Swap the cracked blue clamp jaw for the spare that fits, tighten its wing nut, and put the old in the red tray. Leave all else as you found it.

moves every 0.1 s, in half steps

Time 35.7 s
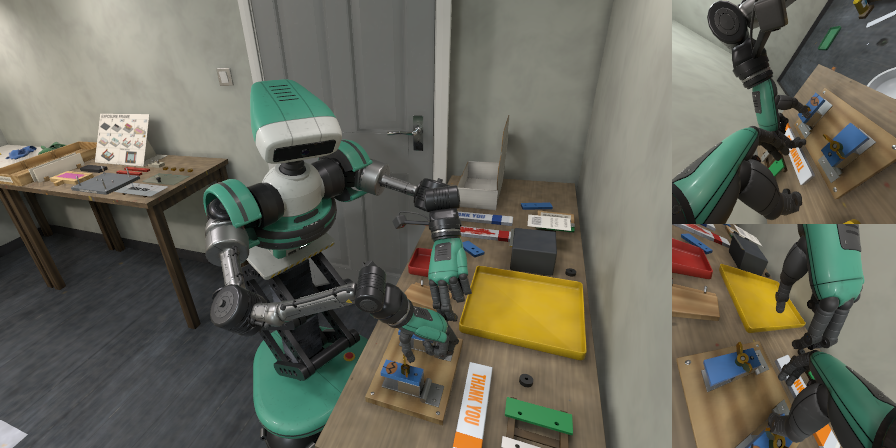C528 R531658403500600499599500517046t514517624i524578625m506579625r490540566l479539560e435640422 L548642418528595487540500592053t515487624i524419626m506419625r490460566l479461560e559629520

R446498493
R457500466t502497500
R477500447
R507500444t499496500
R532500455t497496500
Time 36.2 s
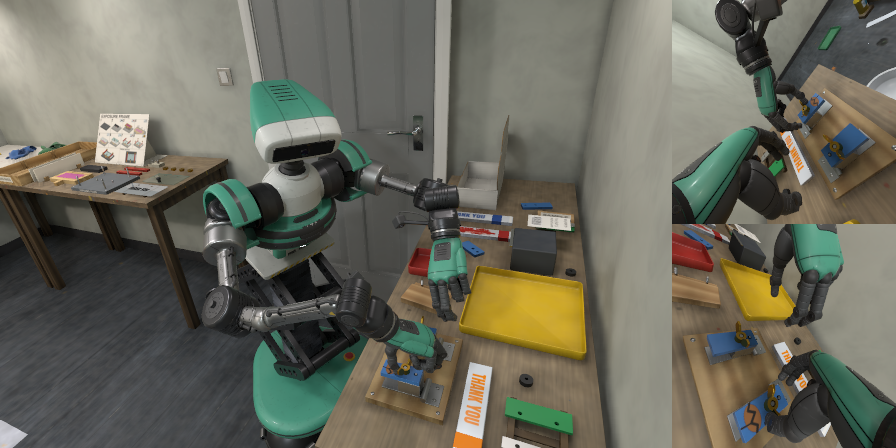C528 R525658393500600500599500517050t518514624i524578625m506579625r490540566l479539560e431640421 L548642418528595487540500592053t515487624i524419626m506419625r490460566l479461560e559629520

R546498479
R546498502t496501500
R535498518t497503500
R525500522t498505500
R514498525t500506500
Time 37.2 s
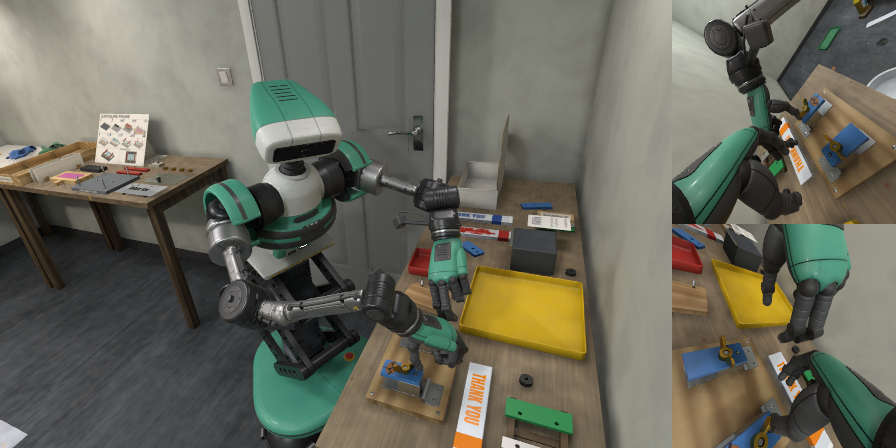C528 R535658397500600500599500517046t513517624i524578625m506579625r490540566l479539560e440638423 L548642418528595487540500592053t515487624i524419626m506419625r490460566l479461560e559629520

hold
Rt504501501
Rt503500501
R498498512
R496498524
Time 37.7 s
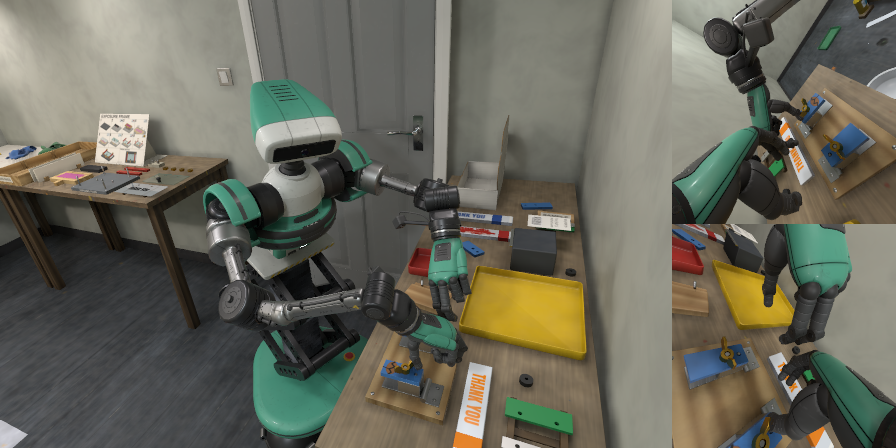C528 R535658398500600500599500517047t515517625i524578625m506579625r490540566l479539560e440638423 L548642418528595487540500592053t515487624i524419626m506419625r490460566l479461560e559629520

R484500534t503500500
R470500535
R454500519t503498499
R446498493e449506491
R455498464t501496500
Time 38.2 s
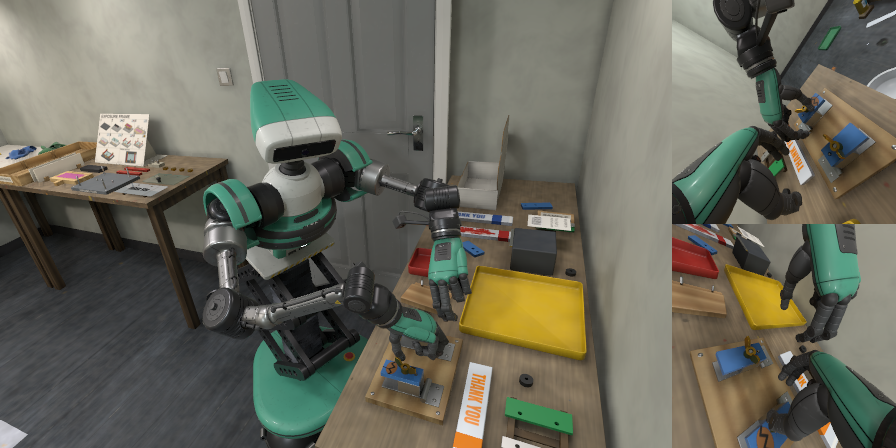C528 R525658401500600499599500517045t518518624i524578625m506579625r490540566l479539560e430642422 L548642418528595487540500592053t515487624i524419626m506419625r490460566l479461560e559629520

R475500447t499495500
R507500444
R534500453t497496500
R552498478t495498500
R558498506t495501500
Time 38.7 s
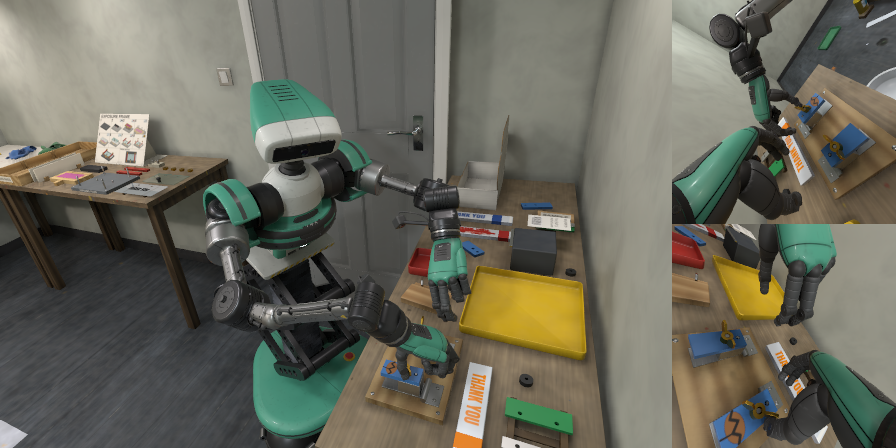C528 R531658391500600500599500517053t516510624i524578625m506579625r490540566l479539560e437637422 L548642418528595487540500592053t515487624i524419626m506419625r490460566l479461560e559629520

R547498534t496504500
R527498553t498505500
R494498558t500506500
R467498551t502505500
R447498523t504503500
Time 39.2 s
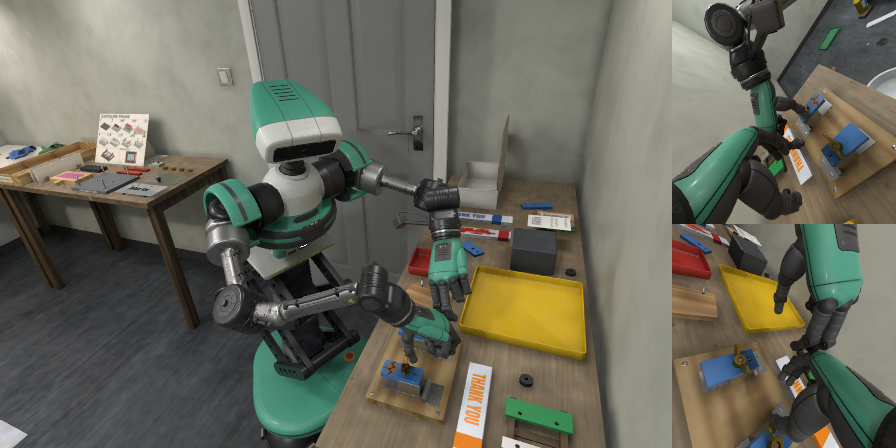C528 R531658403500600499599500517046t511517624i524578625m506579625r490540566l479539560e436640423 L548642418528595487540500592053t515487624i524419626m506419625r490460566l479461560e559629520

R441500498
R451500467t504499500
R470500448t503497500
R502500441t501496501
R531500450t499495501
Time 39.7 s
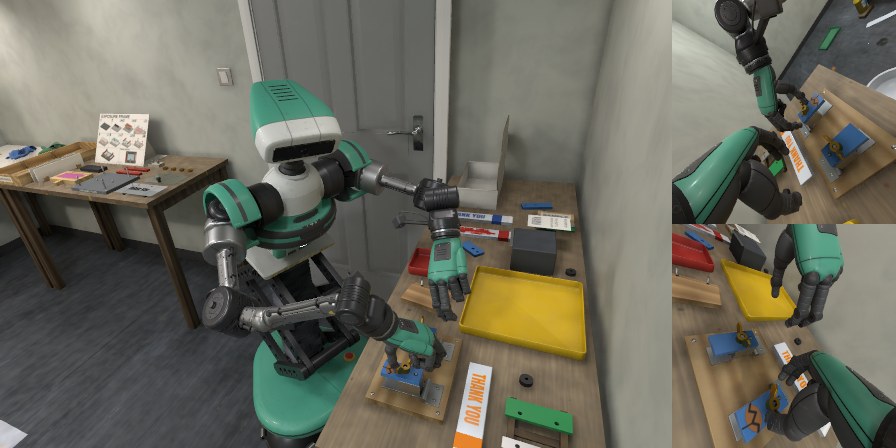C528 R525658393500600500599500517048t519516625i524578625m506579625r490540566l479539560e431640421 L548642418528595487540500592053t515487624i524419626m506419625r490460566l479461560e559629520

R551500474t496497500
R561498500
R550498531t496503500e529490507
R529498554
R498498560t500505500
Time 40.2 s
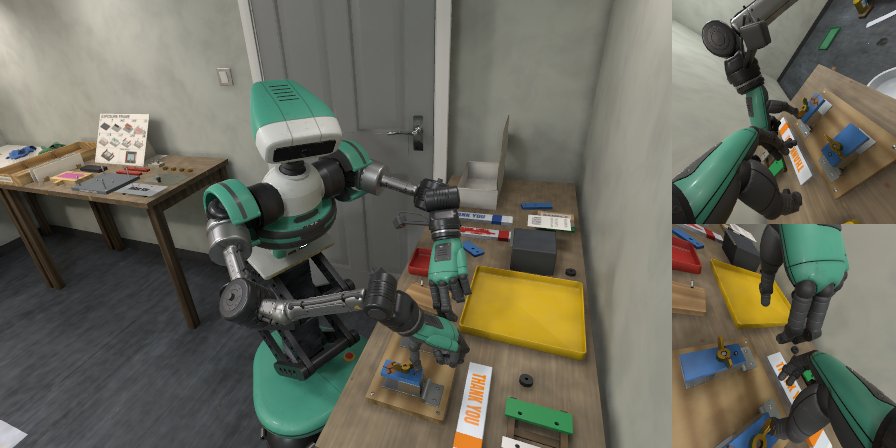C528 R535658398500600500599500517050t512513625i524578625m506579625r490540566l479539560e440637423 L548642418528595487540500592053t515487624i524419626m506419625r490460566l479461560e559629520

R471498552
R449498528t503503500
R441500502
R450500471t503499500
R468500450t502497500
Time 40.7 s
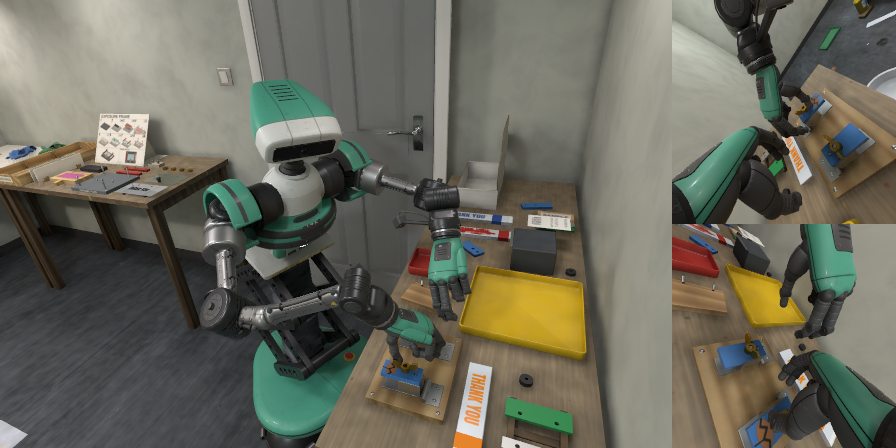C528 R524658399500600499599500517044t516519624i524578625m506579625r490540566l479539560e429641421 L548642418528595487540500592053t515487624i524419626m506419625r490460566l479461560e559629520

R498500441t501496500
R527500448t499495500
R550498470t497496500
R559498498t496500500
R552498529t496503500
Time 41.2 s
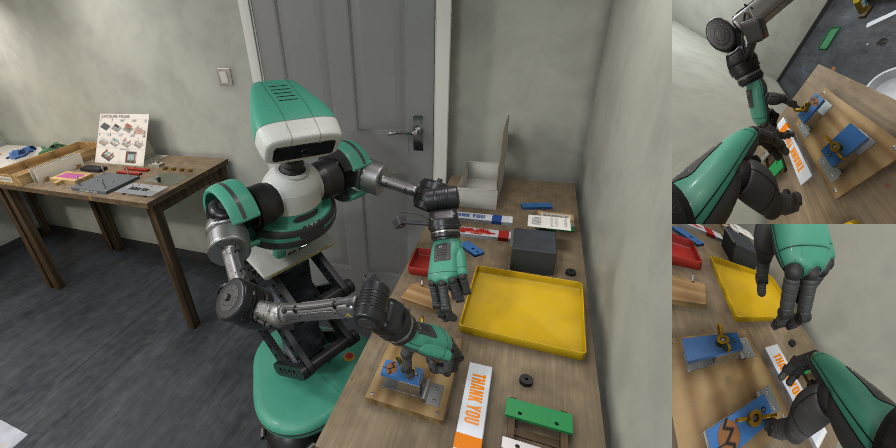C528 R533658392500600500599500517053t515511624i524578625m506579625r490540566l479539560e439636423 L548642418528595487540500592053t515487624i524419626m506419625r490460566l479461560e559629520

R534498550
R502498559t500505500
R474500554t502505500
R450500530
R443500502e443510488
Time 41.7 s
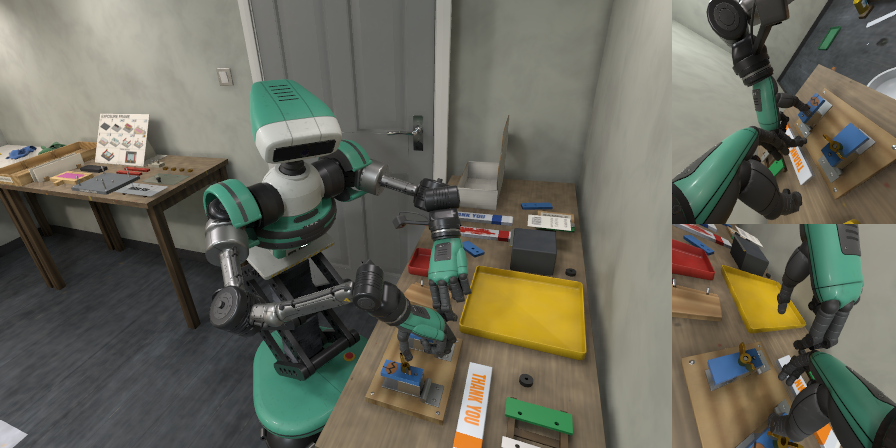C528 R529658403500600499599500517047t514517624i524578625m506579625r490540566l479539560e434641423 L548642418528595487540500592053t515487624i524419626m506419625r490460566l479461560e559629520

R451498477t501499500
R470498462
R488498461
R500498465
R507500473
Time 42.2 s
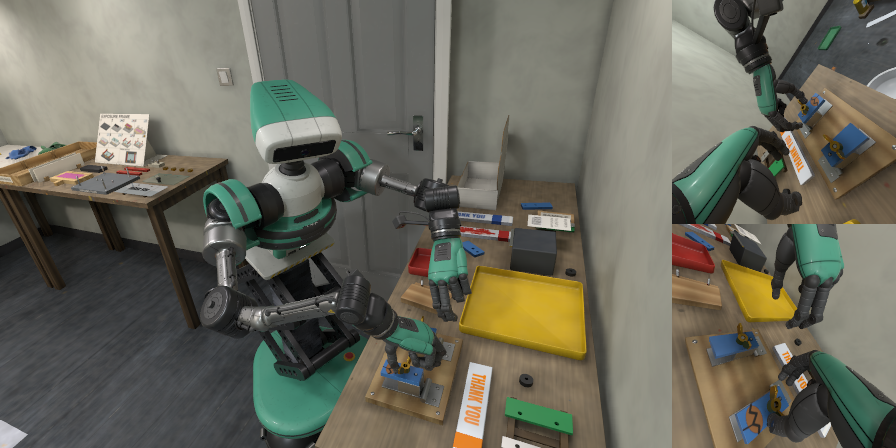C528 R524658394500600500599500517048t515516624i524578625m506579625r490540566l479539560e430640421 L548642418528595487540500592053t515487624i524419626m506419625r490460566l479461560e559629520

R510500479
R508500487
hold
hold
hold
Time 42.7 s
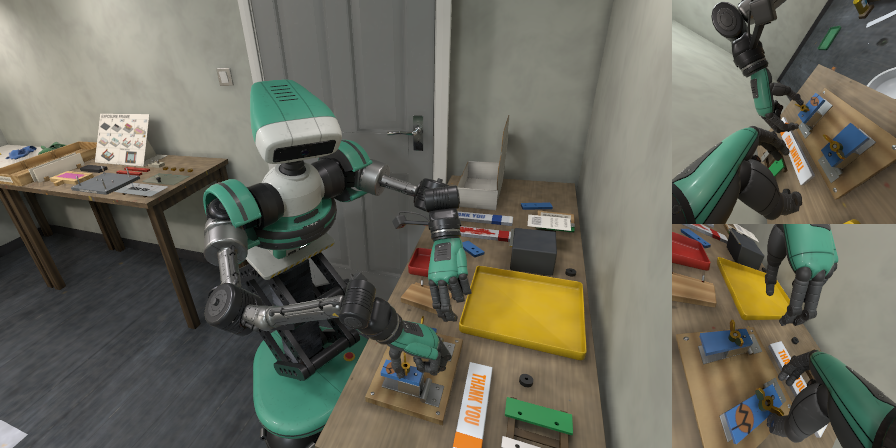C528 R526658392500600500599500517048t515515624i524578625m506579625r490540566l479539560e433638421 L548642418528595487540500592053t515487624i524419626m506419625r490460566l479461560e559629520

R490500509t500505500i500495500m500495500
R483500515
R479500519500502500500t500505500i500495500m500495500
R481500517t500504500i500496500m500495500
R488502512t500504500i500496500m500495500
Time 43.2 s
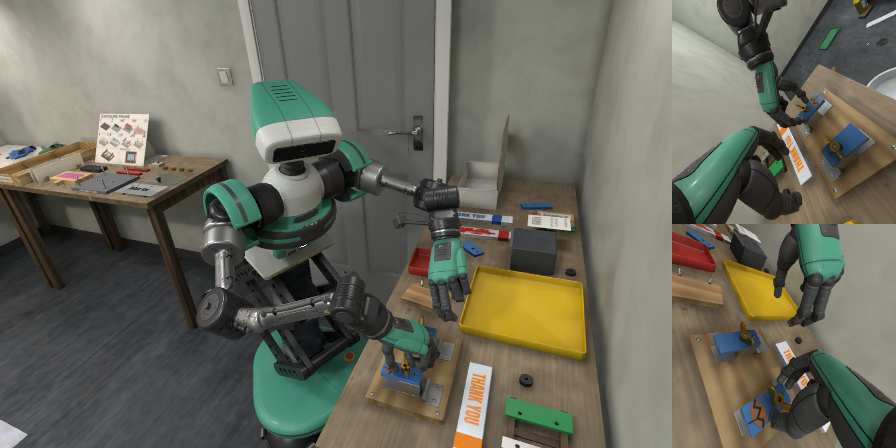C528 R522658395500600499599500516035t515522624i524571625m506571625r490540566l479539560e428640421 L548642418528595487540500592053t515487624i524419626m506419625r490460566l479461560e559629520

Rt500504500i500496500m500495500
Rt500504500i500496500m500495500
R500498500t500504500i500496500m500495500
Rt500505500i500496500m500495500
Rt500505500i500496500m500495500
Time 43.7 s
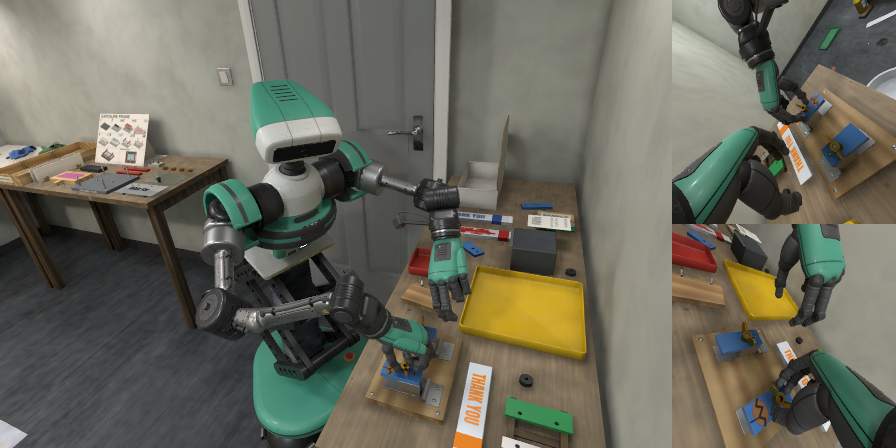C528 R521658396500600500599500516021t515528625i524565625m506563625r490540566l479539560e427641421 L548642418528595487540500592053t515487624i524419626m506419625r490460566l479461560e559629520

Rt500505500i500496500m500495500
R500498500t500499500i500496500m500495500
Rt500499500i500495500m500495500
Ri500495500m500495500
R500498500i500495500m500495500
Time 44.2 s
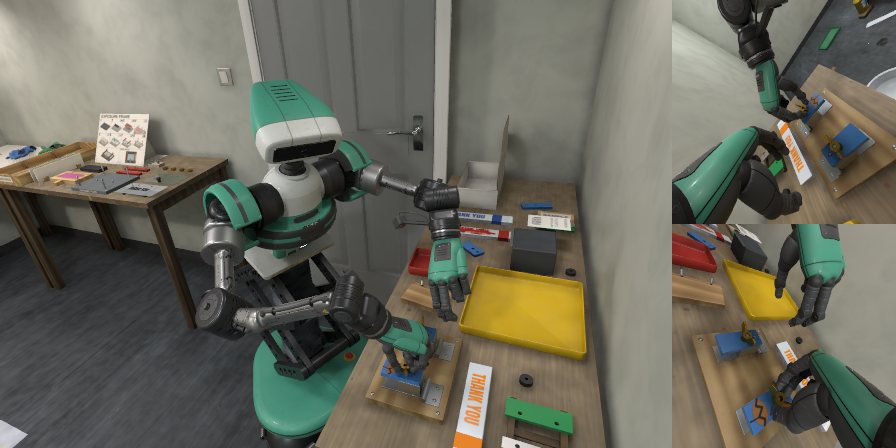C528 R521658395500600500599500516014t515528625i524558625m506556626r490540566l479539560e427641421 L548642418528595487540500592053t515487624i524419626m506419625r490460566l479461560e559629520

R500496500i500495500m500495500
Ri500495500m500500499
Ri500495500m500501499
Rt501510498i499498499m500496498l500500499
Rt501515496i498496498m500493498r500500497l500500497
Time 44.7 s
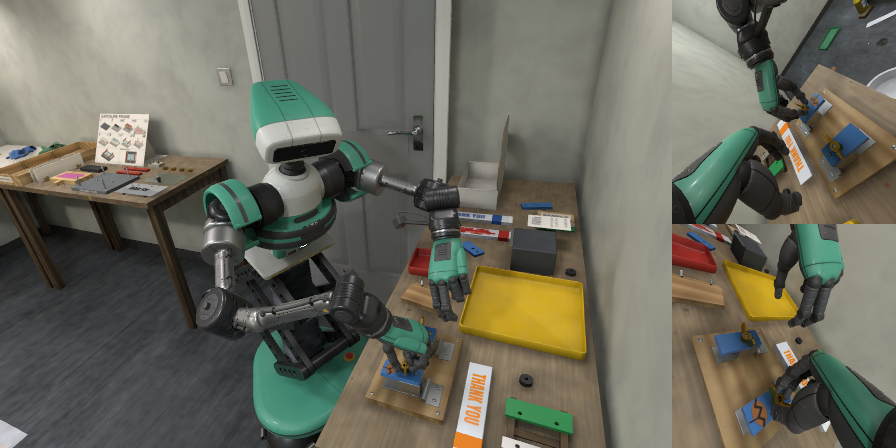C528 R522658395500600500599500516010t515529625i524554626m506554625r490540566l479539559e427640421 L548642418528595487540500592053t515487624i524419626m506419625r490460566l479461560e559629520

hold
Rt501514496i498494497m500493497r500500497l501500497
Rt501515496i498492497r500500497
Rm499492496r500500497l501500498
Rt501516495r500500497l500500498
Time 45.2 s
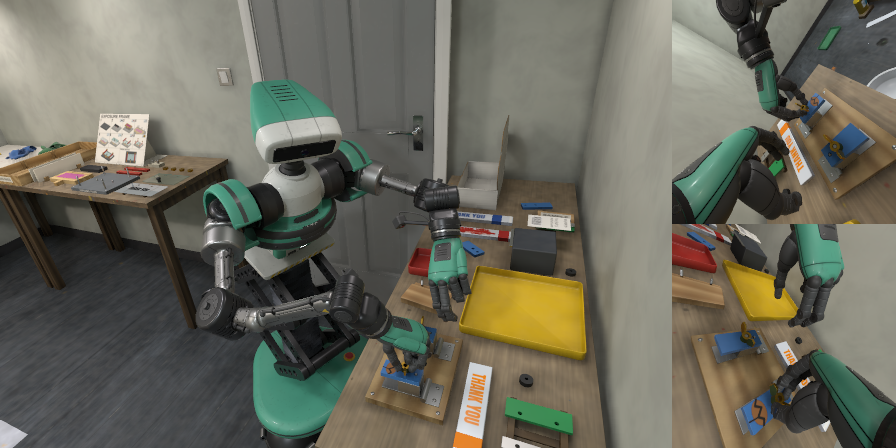C528 R522658395500600500599500516009t515530625i523555626m506553625r490540561l479539555e427640421 L548642418528595487540500592053t515487624i524419626m506419625r490460566l479461560e559629520

R500496502r500500497l500500498
R500492502
R500482502r500501498l500501498
R500472502
R494460497498500498500i499492496
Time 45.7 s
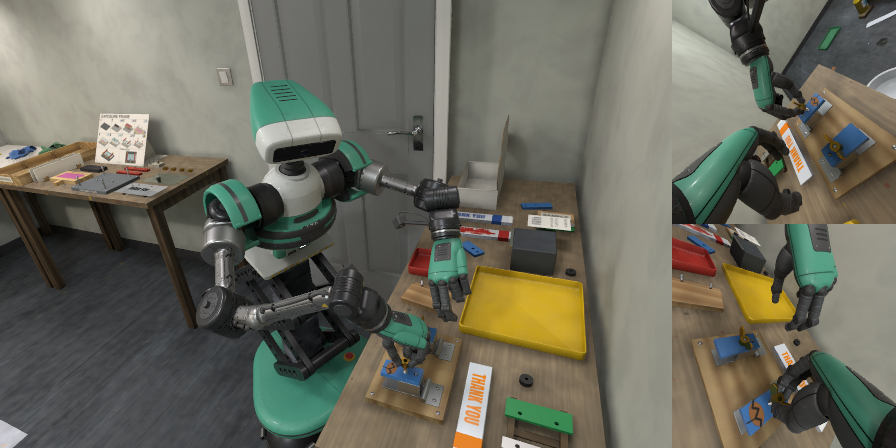C528 R521654396500600500599500516008t515530624i523555626m506553625r491540558l479540552e428639420 L548642418528595487540500592053t515487624i524419626m506419625r490460566l479461560e559629520

R483454491496500497500r499501499l500501499
R465458482491500494500m499491496 L492500497
R444472472485500491500 L480502486
R429486464482500489500t501516495r500502499l500501499 L460506473
R424492461482500489500 L438508457
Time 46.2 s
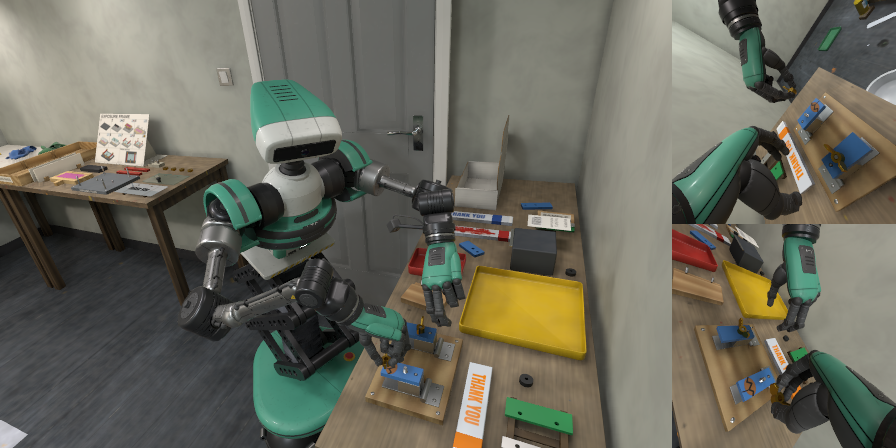C528 R510646389507599489599495516008t515531624i524555625m505552625r490542556l478542551e418638419 L543643414528595488540500592053t515487624i524419626m506419625r490460566l479461560e557629517

R424494461482500489500t501517495m500492495 L422512444
R426494461482500489500i497492497m500491495 L413514439
R431492464482500489500t501518494e425498512 L413522439
R441494468483500491500i498491497e433494513 L418532443
R453494476487500494500 L437536455e455494466
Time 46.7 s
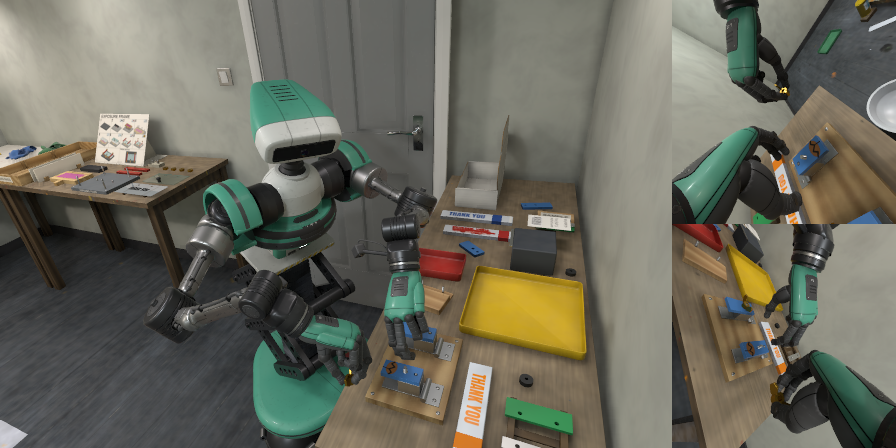C528 R493645378517595474598488518008t516531624i524555625m506552625r490543556l478542551e399639422 L523649399528595488540500592053t515487624i524419626m506419625r490460566l479461560e543628504

R468498484493500495500t500519494i498490496 L458534471e475490481
R483496491496500497500 L480522484e491490492
Rm499490495 L491510494
R498500500
hold
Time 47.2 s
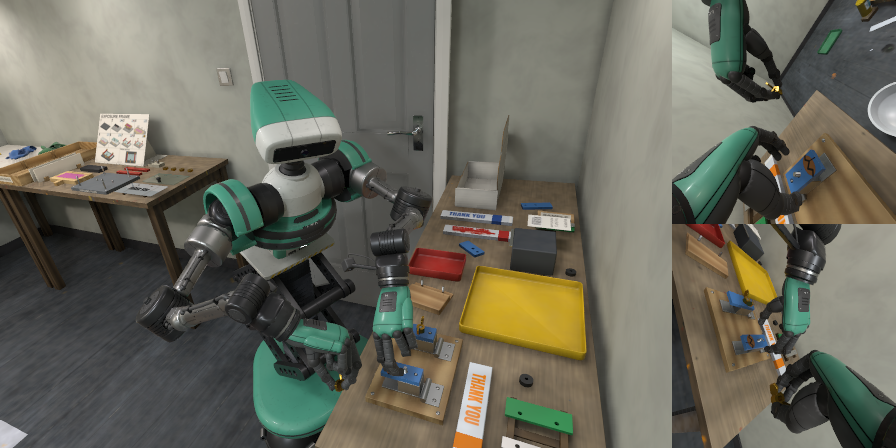C528 R490645376518594472597487518007t515531624i524554625m504552625r490543556l478542551e395639423 L519653395528595488540500592053t515487624i524419626m506419625r490460566l479461560e539626501

hold
hold
L500516498t500499500m500501500e502498502
L501532496t500490499i500504499m500504499r500500499l500500499e504496503
L501540496t500497500i500502500m500502500r499500500l501500500
L498538498t500494500i500503500m500503500
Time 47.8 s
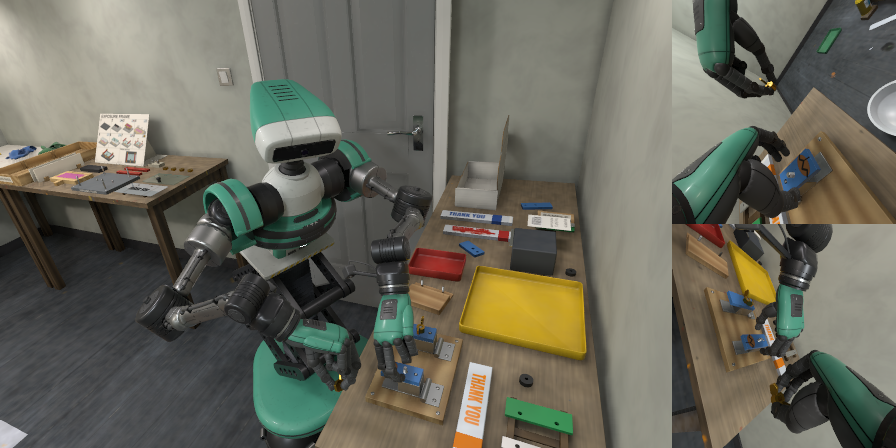C528 R490645377518594472597487518007t515531624i524554625m504552625r490543556l478542551e395639423 L519658395528595487540500592045t515482624i524422625m506421625r490460566l479461559e540626501

L498526500t501485497i499509499m500508498r500500498l500500498
Lt500498500i500502500m500501500r501500500l500501500
Lt500506501l500500501
Lt499509501i500496500r500500501l500500501
Lt500505500i500498500
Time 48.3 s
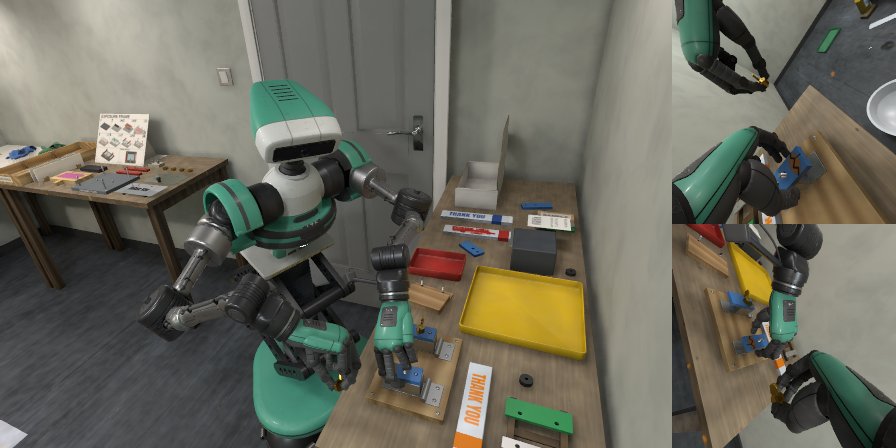C528 R490645377518594472597487518007t515531624i524554625m504552625r490543556l478542551e395639423 L518662395528595488540500592044t515482625i524424625m506423625r491460566l479461560e540628501

Rt499520494i497490496 Lt500501500
Lt500496500i500502500m500502500
Lt500494500i500505500m500505500
L500500500
Lt500496500i500504500m500504500
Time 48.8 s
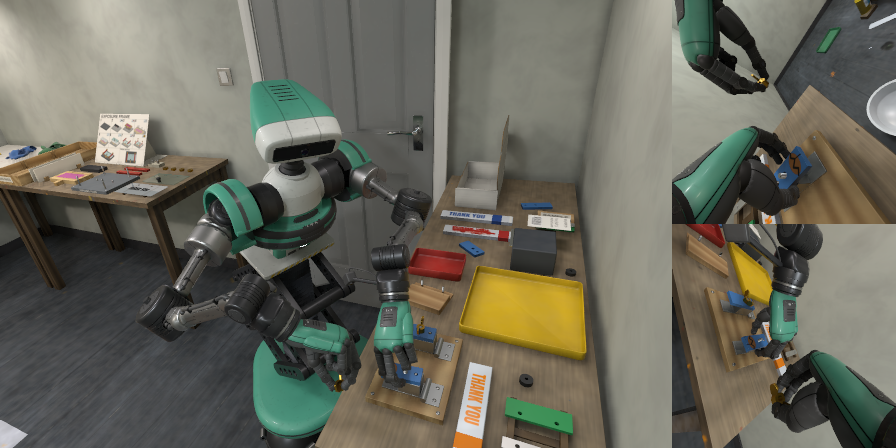C528 R490645377518594472597487518007t514531625i523555625m504552625r490543556l478542551e395639423 L518662395528595487540500592037t515479624i524427625m506427625r490460566l478461560e540628501

Lt500496500i500504500m501504500
L500498502t500496500i500504500m501504500
Lt500501500i500499500m500505500
Lt501490498i500504499m499504499r500500499l501500499
Lt502479494i499509498m499508497r500500497l501500497
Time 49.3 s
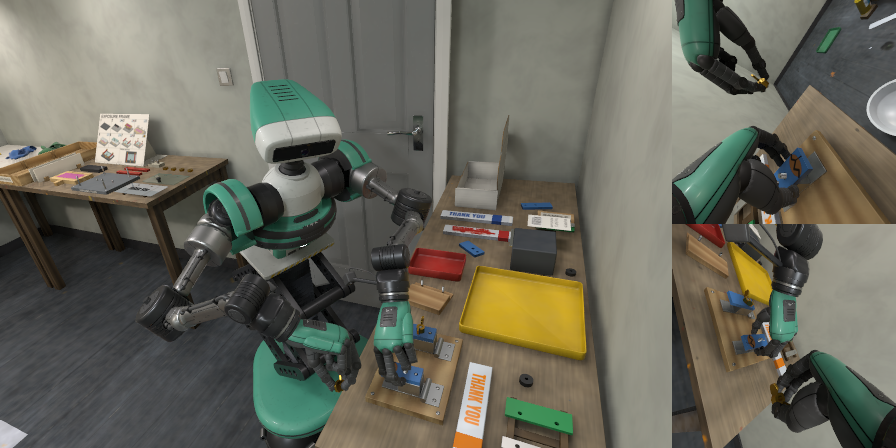C528 R490645376518594472597487518007t514531625i523555625m504552625r490543556l478542551e395639423 L518662395528595487540500592033t515478625i524429625m506430626r490460566l479461559e540628501

Lt503470491i498514497m499512495
Lt503472491r500500497l501500497
Li499515496m500514495r500500497
Li499515496r500500497l501500498
Lr500500497l500500498
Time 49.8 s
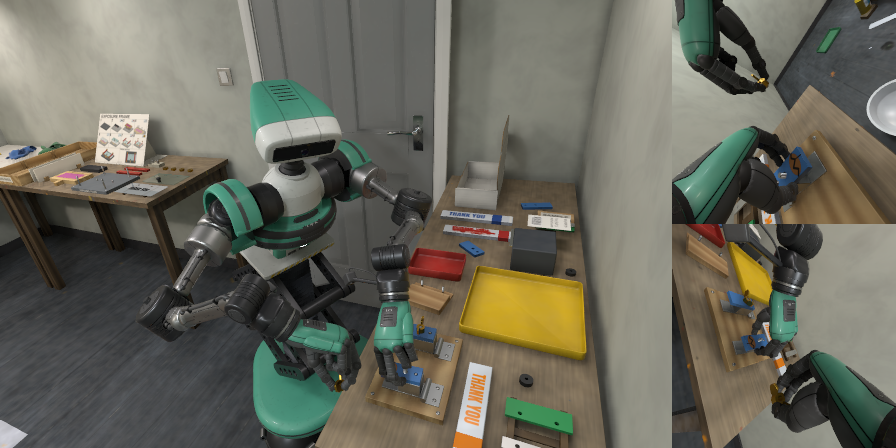C528 R490645377518594472597487518007t514531625i523555625m504552625r490543556l478542551e395639423 L518662395528595487540500592030t515475624i524430625m506430625r490460561l479461555e540628501

Rm501490494
Lt502472491r500499497l500499498
L500494500
L500484500e502484498
L500472502r499499499l500499499e504470499
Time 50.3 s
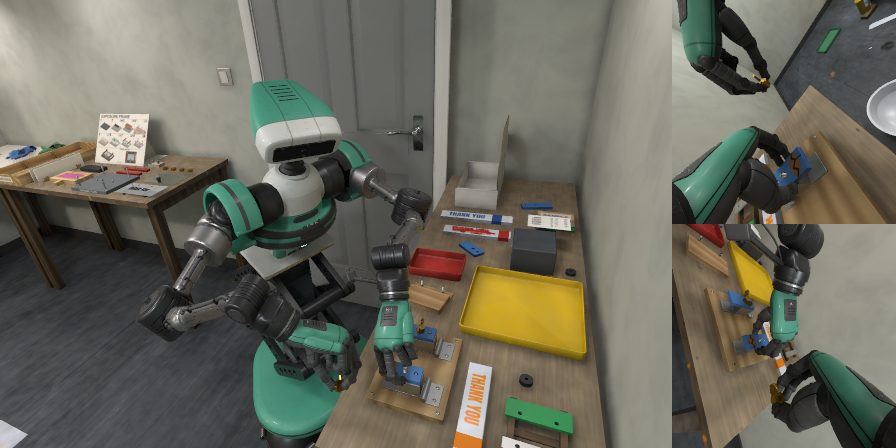C528 R490645376518594472597487518008t514531625i523555625m506552625r490543556l478542551e395639423 L518661395528595488540500592030t515475624i524430625m506430625r491459557l479460552e540627501

L501462504e508466501
L504446511
L508428524500502500500t504473491i498515496r500499499l500499499
L518426548500508500500
L529448578500518500500
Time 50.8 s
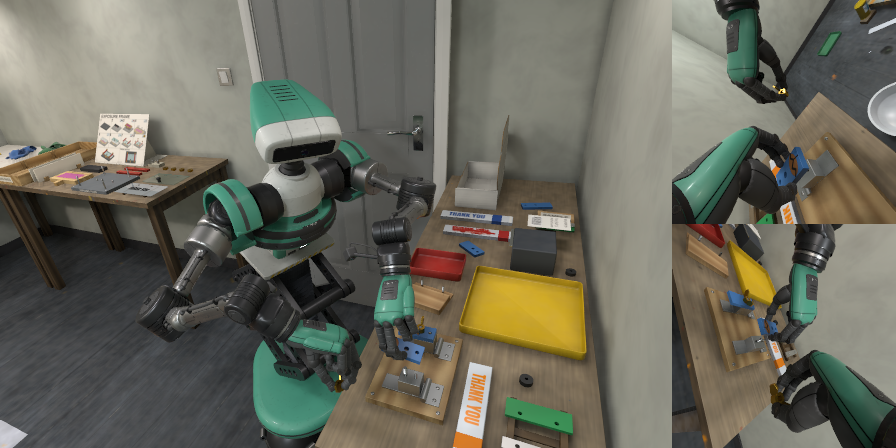C528 R490645376518594472597487518008t514531625i523555625m506552625r490543556l478542551e395639423 L520646399528595487542501591029t514475624i524430625m506432625r490458556l478458551e545619504

L540474600502526500500
R502498502 L544494609502530500500
L544502609502530500500
L542506611502530500500t505473491r500499499
L542506611502532500500
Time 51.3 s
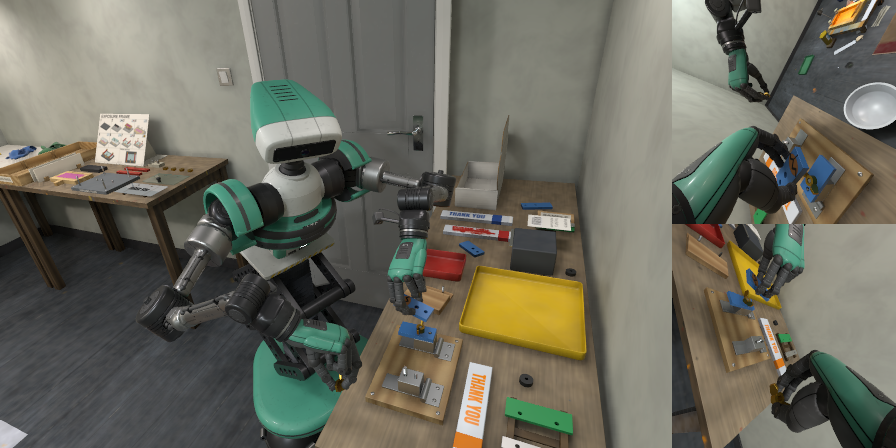C528 R490645377518594472597487518008t514531625i523555625m506552625r490543556l478542551e395639423 L530644425525595480562501578029t514475624i524430625m506432625r490458556l478458551e563625525

L542506611502532500500
L544506611502532502500
L544506611502532502500
L544506611504532501500
L542504611504532501500
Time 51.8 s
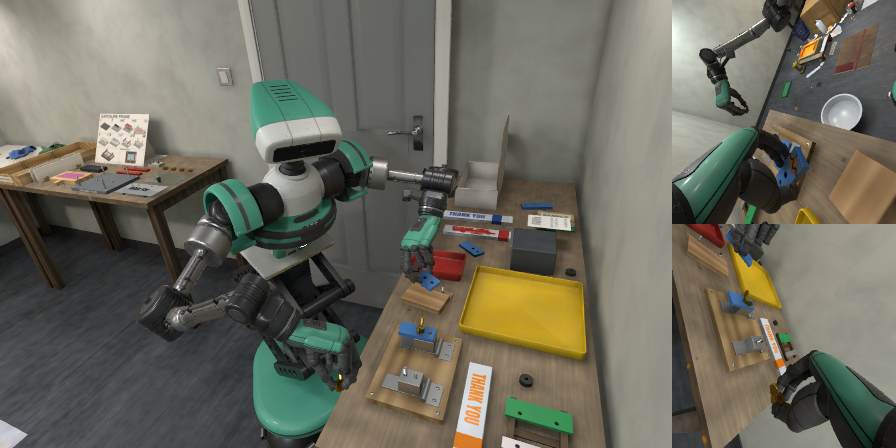C528 R490645377518594472597487518008t514531625i523555625m506552625r490543556l478542551e395639423 L540645453518595474581500558029t515475624i524430625m506432625r490457555l478458551e571631551

L542504609502532500500e509498601
L542506609502532502500e503492604
L544508611502530502500
L544510611502530500500
L543522607502528500500
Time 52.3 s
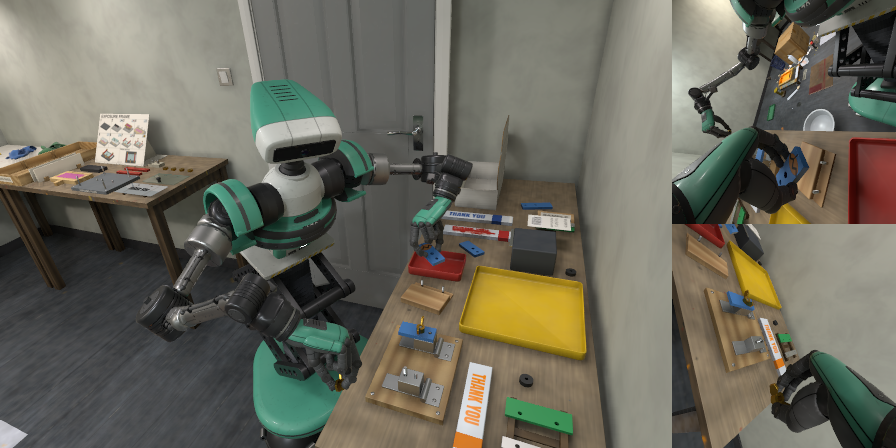C528 R490645377518594472597487518008t514531625i523555625m506552625r490543556l478542551e395639423 L550646480511595470594500535029t515475624i524430625m506432625r490457555l478458551e571629577

L538540598502526500500
L534560585502520502500
L527574569502514500500
L518572548502508500500
L509558530
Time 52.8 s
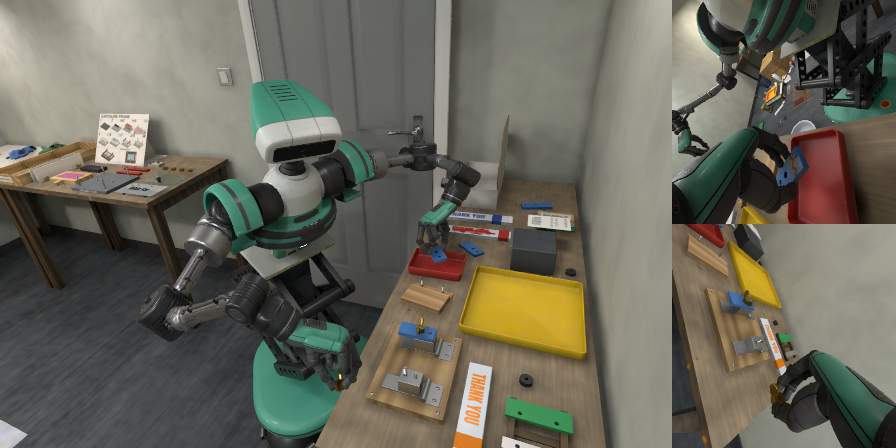C528 R490645377518594472597487518008t514531625i523555625m506552625r490543556l478542551e395639423 L557661500506595469598500520029t515475624i524430625m506432625r490457555l478458551e564625596

L506536515
L501516506
Lt505473491i498516496m499511496
hold
hold
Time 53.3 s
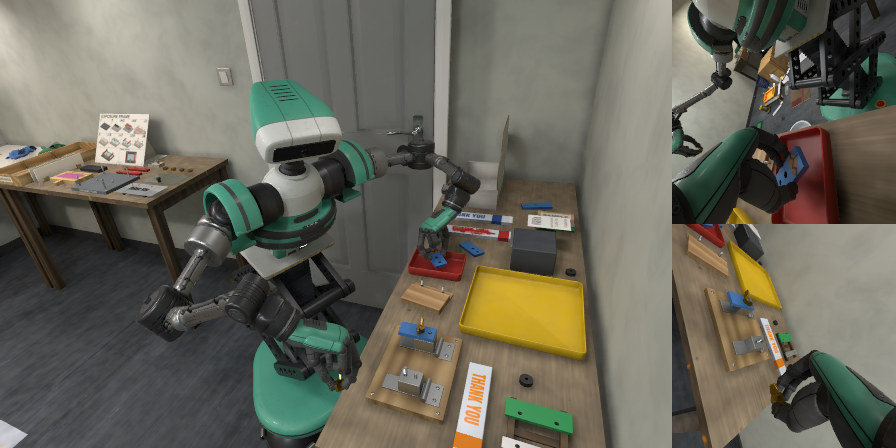C528 R490645377518594472597487518008t514531625i523555625m506552625r490543556l478542551e395639423 L557666502506595470598500520029t515474624i524429626m506432625r490457555l478458551e563624598

hold
hold
Rt501519493i498491496m499488493 L500498498
hold
hold
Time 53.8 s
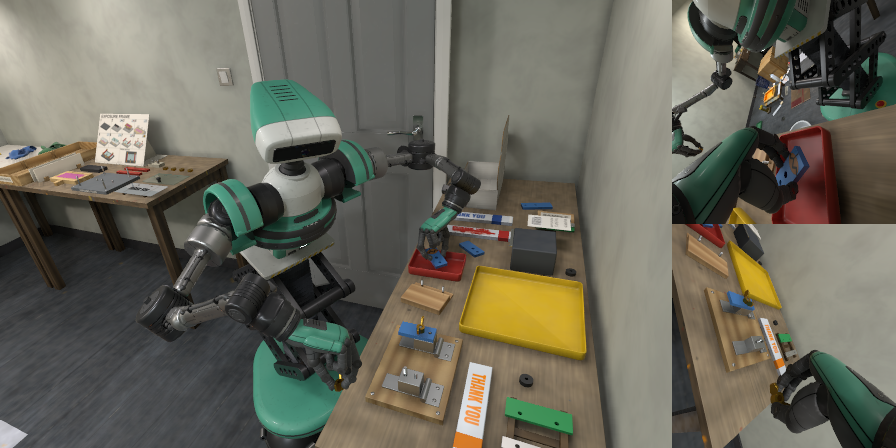C528 R490645377518594472597487518008t516530624i524555625m507552625r490543556l478542551e395639423 L557665501506595470598500520029t516474624i524429626m506432625r490457555l478458551e564624598

hold
L502508500
L504518499
L507526497
L507528497
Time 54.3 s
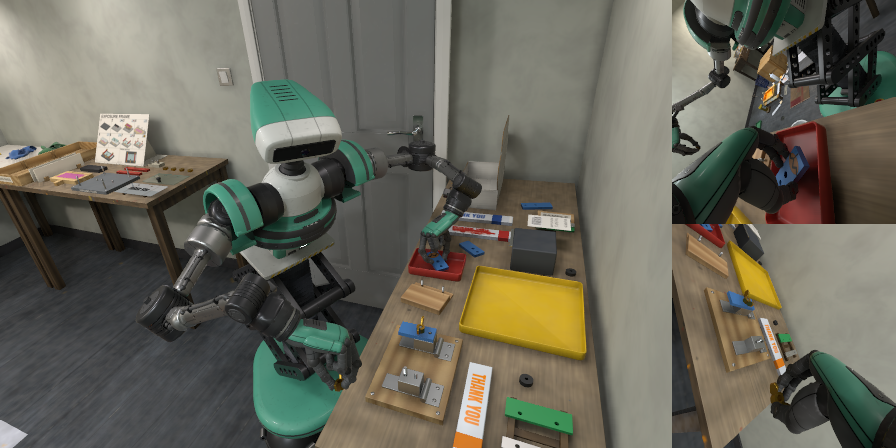C528 R490645377518594472597487518008t516531624i524555625m507552625r490543556l478542551e395639423 L559669501506595470598500520029t516474624i524429626m506432625r490457555l478458551e564625597

L505524497
L502516498
L500508500
Rt498519494i498491497
hold
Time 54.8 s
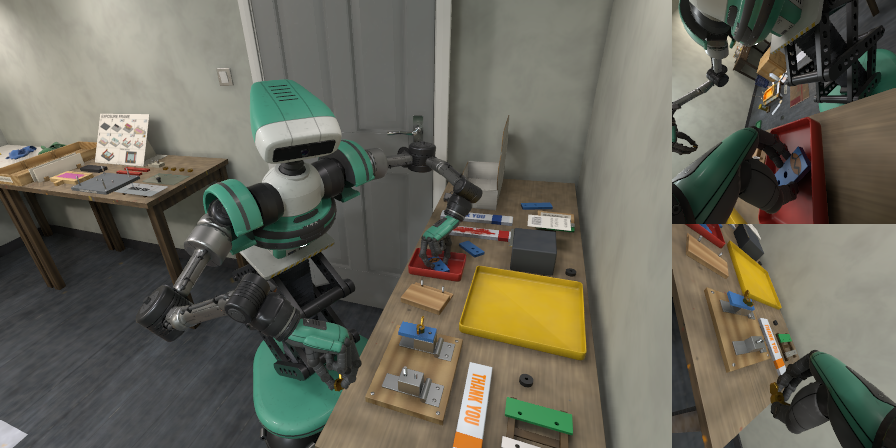C528 R490645377518594472597487518008t516531624i524555625m507552625r490543556l478542551e395639423 L559672500506595469598500520029t516475624i524429626m505432625r490457555l478458551e564626597

hold
Lt501486497i499509498m500506498
Lt499500500i500501500m500501500
Lt500501500i500499500m500499500
L500498500t500501500i500498500m500498500
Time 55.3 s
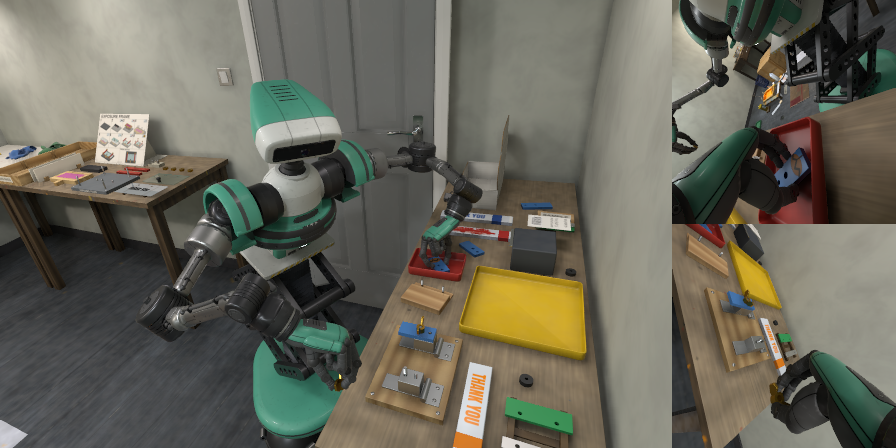C528 R490645377518594472597487518008t515530624i524555625m507552625r490543556l478542551e395639423 L559672500506595470598500520032t515477625i524429626m505432624r490457555l478458551e564626597

L500488500t501501499i500497500m500496500
L500472500t501502499i500496500m500496500
L500448500t500508500i500493500m500491501r500501504l500501503
L502430502t499509501i500493500m500491501
L507416509504496499500i500496500m501493501r500502507l501502506
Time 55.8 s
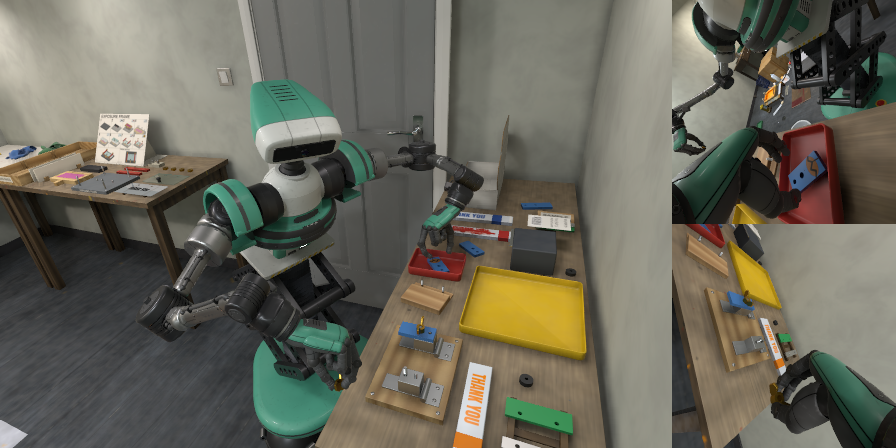C528 R490645377518594472597487518008t515530624i524555625m507552625r490543556l478542551e395639423 L559661501506595470598500520049t515485625i524420626m505422625r490458559l478459554e564625596

L517414519509490497500m501497500r500501504l500501503
L531432532517484497500l500500503
L545460544523478498500r500500502l500500502
L562494551526478500500
L576516552524480504500r500500502
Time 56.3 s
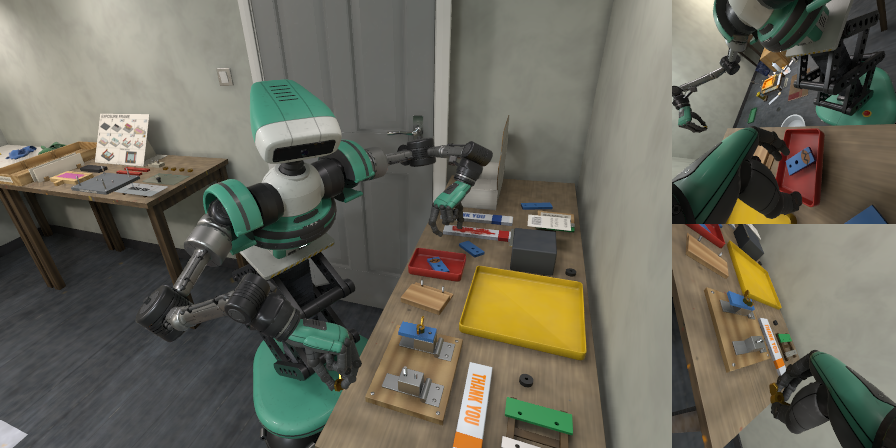C528 R490645377518594472597487518008t515530624i524555625m507552625r490543556l478542551e395639423 L570650511510599487594495534052t515487625i524420626m506420625r490459564l478460558e564622597

L582540544521488510500r500500502l501500501e503502494
L581554534518494513500
L571562524514498513500
L558566518510500510500l500501501
L534556512505502505500
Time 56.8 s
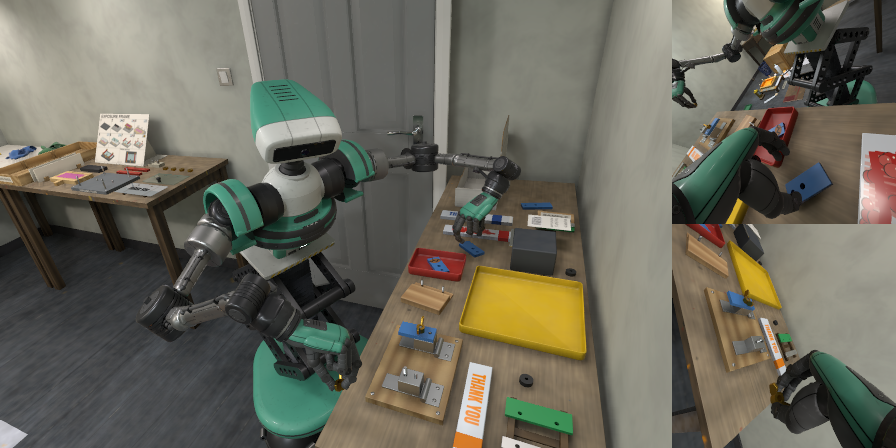C528 R490645377518594472597487518008t515530624i524555625m507552625r490543556l478542551e395639423 L588664519500600499592500538052t515487625i524420626m506420625r490460566l479461560e566625593

L515540507
L502522500500500500500
hold
hold
hold
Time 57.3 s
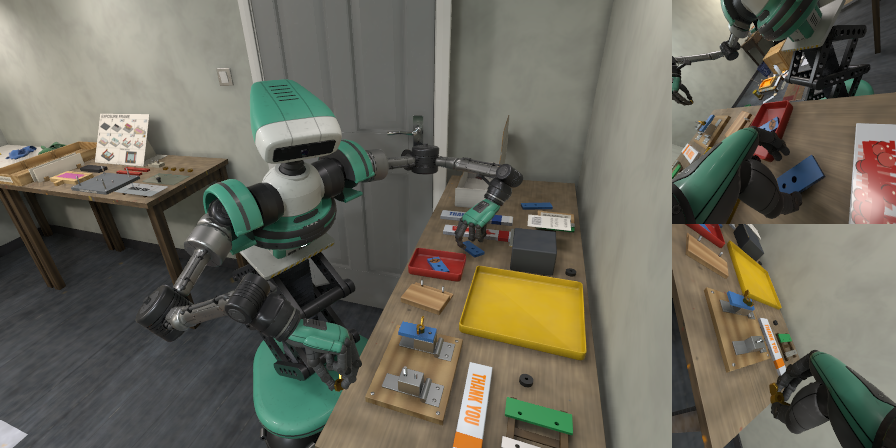C528 R490645377518594472597487518008t515530624i524555625m507552625r490543556l478542551e395639423 L588668520500600500593500538052t515487625i524420626m506420625r490460566l479461560e566627592

Rm498488492
hold
hold
Rt501518495i498489496m503492496
hold
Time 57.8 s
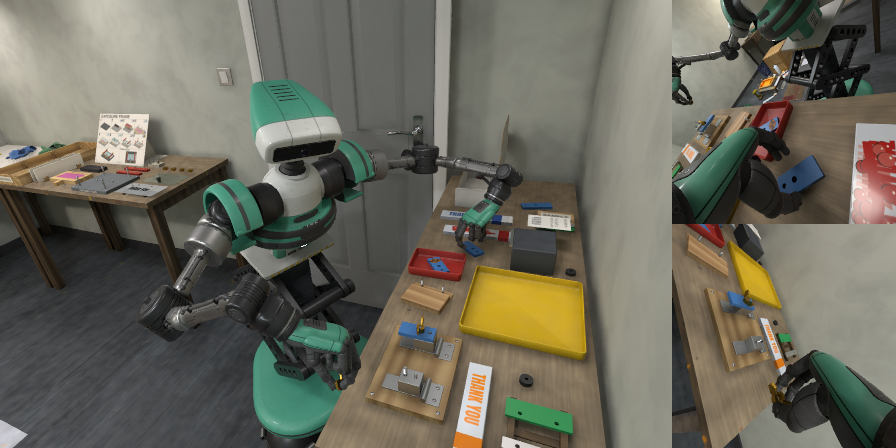C528 R490645377518594472597487518005t514532624i525556626m505549623r490543556l478542551e395639423 L588668520500600500593500538052t515487625i524420626m506420625r490460566l479461560e566627592

L502500500t500498500i499502500m500501500
L504502501t501491499i499505499m500504499r500500499l500500499
Rt500516495i496490496m498494497 L506504499t500498500i500502500m500501500r499500500
Rt500513496i497492496m498495497 L506506499l501500500
Rt501513496 L506508499m500499500r500500501
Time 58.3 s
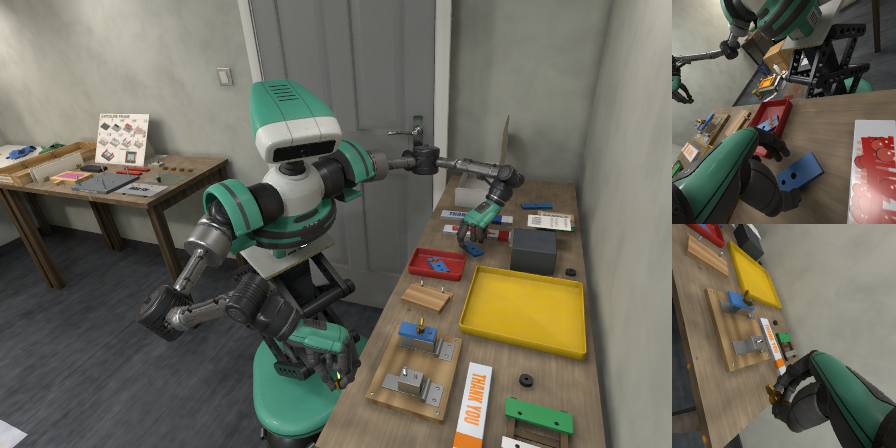C528 R490645377518594472597487518006t513530625i524555625m507548623r490543556l478542551e395639423 L590669519500600500593500538047t515484625i524422626m506421625r490460566l479461559e566627592

Rm499496498 L502510500i500499500
Rt502514496i498492497 L500510500
L500510500
L500510500
L498512500
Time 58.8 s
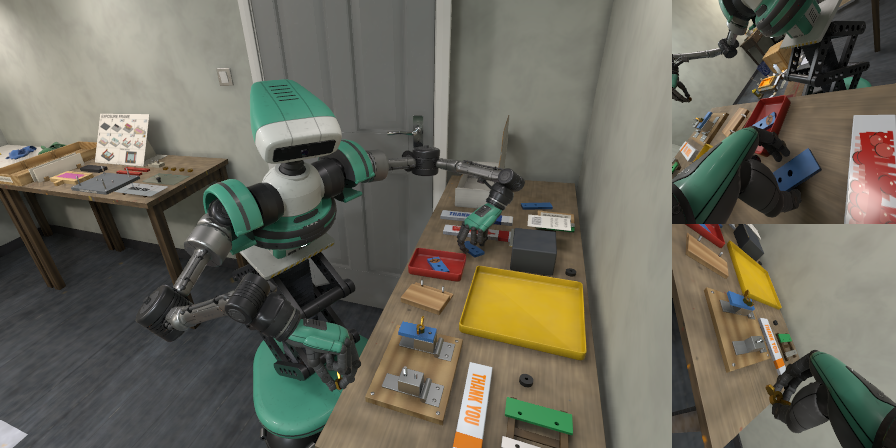C528 R490645377518594472597487518007t514530624i525555625m506549623r490543556l478542551e395639423 L590672519500600500593500538048t515485625i524421626m506421625r490460566l479461560e566628591

Rt503515496i497490497 L498510500
L500510500
Rt503516495i497490496 L500510500
Ri498489495 L500512500
Rt503517495 L500500500
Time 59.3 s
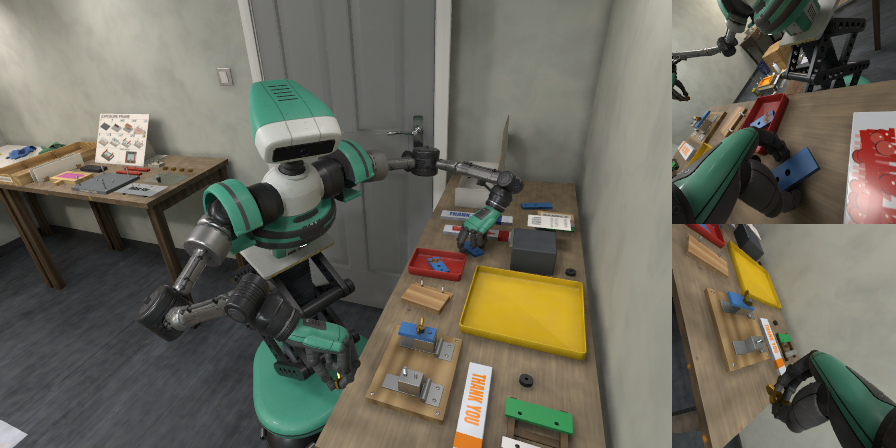C528 R490645377518594472597487518006t514531624i524555626m506549623r490543556l478542551e395639423 L590674519500600500592500538048t515485625i524422626m506421625r490460566l479461560e566628591

hold
hold
hold
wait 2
Lt500496500i500504500m500503501
Rt504518495i496489496 Lt500494500i500505500m500504501
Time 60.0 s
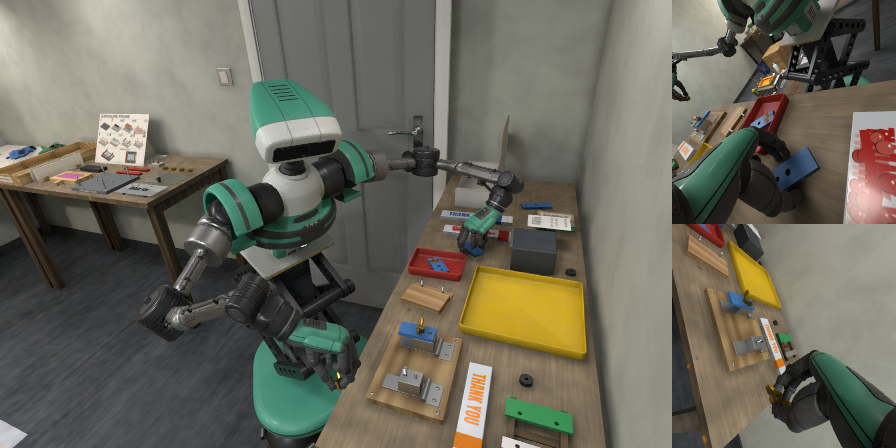C528 R490645377518594472597487518006t514531624i525555625m506549623r490543556l478542551e395639423 L590674519500600500593500538045t515484625i524424626m506423625r490460566l479461560e566628591

Li500506500m500505500
Rt504519494i497488495 Lt500494500i500506500m500506500
Ri497486494m499495498 Lt500495500i500506500m500506500
Lt500494500i500506500m500505500
Lt500497500i500501500m500506500
